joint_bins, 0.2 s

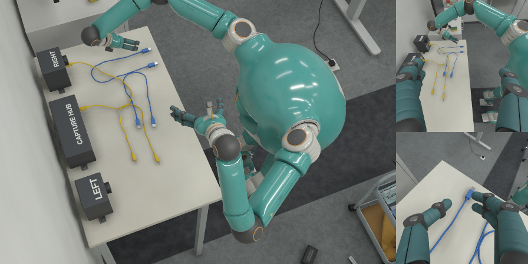R joints 120 79 -116 72 -72 111 61, 421 -507 75, -66 -23 -72, -53 82 22, 34, tips 0 -26 145, 12 24 147, -12 25 147. L joints 92 54 -3 119 -64 83 -93, 368 45 383, -2 -88 -47, -100 6 -7, 126, tips 0 75 145, 12 -74 147, -12 -74 147. Torso joints 391. Base. Camera 696 732 1621, -21 -43 -88, -92 39 3

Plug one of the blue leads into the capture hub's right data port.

120 135 130 121 148 127 154 69 128 128 128 128 128 128 128 128 128 128 128 128 128 128 128 128 255 128 128 128 128 128 128 128 128 128 128 128 128 128
